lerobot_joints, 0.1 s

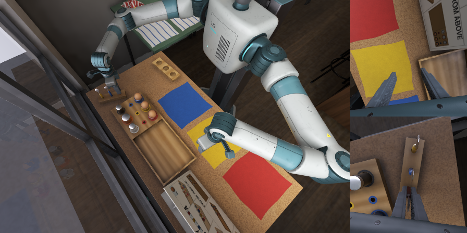R joints 76 34 -76 88 78 -95 68, 668 -204 57, 0 0 -100, -26 -96 0, 11. L joints 92 74 -83 130 -84 95 -33, 436 379 166, 0 -1 -100, 100 1 0, 66. Torso joints 666. Base. Camera 658 467 892, -22 -37 -91, -86 52 -1
{"right_j1.pos": 75.6, "right_j2.pos": 33.7, "right_j3.pos": -76.2, "right_j4.pos": 88.2, "right_j5.pos": 77.6, "right_j6.pos": -95.1, "right_j7.pos": 67.7, "right_grip.pos": 9, "left_j1.pos": 91.6, "left_j2.pos": 73.9, "left_j3.pos": -83.5, "left_j4.pos": 130.2, "left_j5.pos": -84.4, "left_j6.pos": 95.4, "left_j7.pos": -33.0, "left_grip.pos": 52, "t1.pos": 665.8, "forward.pos": 0.0, "left.pos": 0.0, "turn_left.pos": 0.0}

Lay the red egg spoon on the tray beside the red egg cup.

{"right_j1.pos": 76.5, "right_j2.pos": 33.9, "right_j3.pos": -75.9, "right_j4.pos": 88.7, "right_j5.pos": 78.4, "right_j6.pos": -96.0, "right_j7.pos": 68.0, "right_grip.pos": 7, "left_j1.pos": 91.6, "left_j2.pos": 73.9, "left_j3.pos": -83.5, "left_j4.pos": 130.2, "left_j5.pos": -84.4, "left_j6.pos": 95.3, "left_j7.pos": -33.0, "left_grip.pos": 52, "t1.pos": 665.9, "forward.pos": 0.1, "left.pos": 0.0, "turn_left.pos": 0.0}
